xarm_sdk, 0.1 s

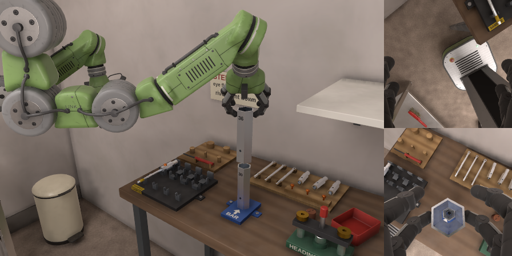R 527 -380 317, 46 33 -82, 58 -81 0, 56, tips 18 -36 147, 18 36 147, -18 26 147, -18 -26 146. L 375 107 215, 3 -10 -99, -50 -86 7, 126, tips 18 74 147, 18 -74 147, -18 -74 147, -18 74 147. Base. Camera -153 -905 603, 63 68 -37, 73 -69 -4
right.set_servo_cartesian([526.7, -380.4, 317.2, -179.9, -34.6, 35.7])
right.set_gripper_position(377)
right.move_thumb(18.4, -36.1, 146.6)
right.move_index(18.4, 35.8, 146.7)
right.move_middle(-18.4, 25.8, 146.7)
right.move_ring(-18.4, -26.4, 146.4)
left.set_servo_cartesian([374.9, 106.6, 215.3, 175.8, -4.4, -29.8])
left.set_gripper_position(850)
left.move_thumb(18.4, 74.0, 146.6)
left.move_index(18.4, -74.1, 146.5)
left.move_middle(-18.4, -74.1, 146.5)
left.move_ring(-18.4, 74.1, 146.5)
base.move(0.0, 0.0, 0.0)

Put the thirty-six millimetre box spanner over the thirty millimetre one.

right.set_servo_cartesian([527.1, -380.8, 304.1, -180.0, -34.5, 35.6])
right.move_thumb(18.4, -35.6, 146.6)
right.move_index(18.4, 36.4, 146.7)
right.move_middle(-18.4, 12.1, 142.8)
right.move_ring(-18.4, -12.6, 142.6)
left.set_servo_cartesian([374.8, 106.4, 215.3, 175.8, -4.4, -29.8])
